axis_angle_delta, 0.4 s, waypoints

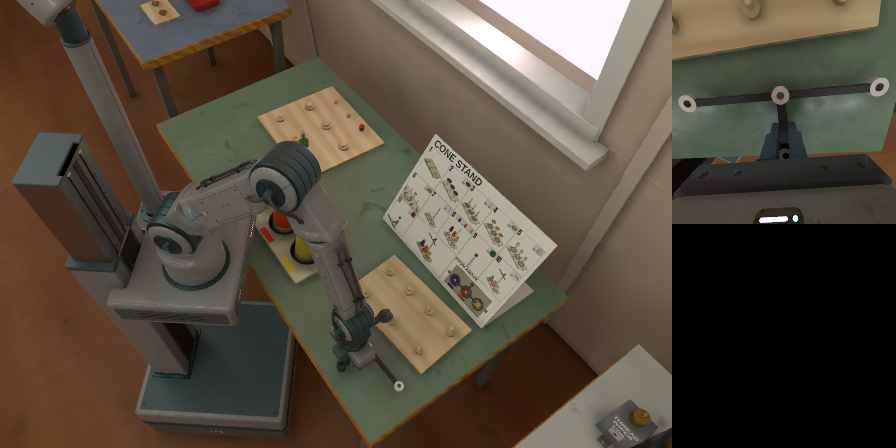R 453 -185 38, 1 1 -100, 64 -77 0, 11. Base. Camera 444 -636 1236, -4 58 -82, 100 6 0

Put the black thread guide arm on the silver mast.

position: -0.6 1.4 8.3; rotation: -0.01 -0.01 1.00 26.0; gripper: 0.0
base: 0.0 0.0 0.0
